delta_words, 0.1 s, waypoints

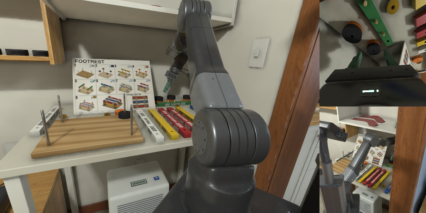R 47 192 974, -38 92 7, -18 0 -98, 65. Base. Camera 286, 1 30 95, 100 -4 0

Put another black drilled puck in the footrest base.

R left 4 down 6 tipaway 0 B500499500
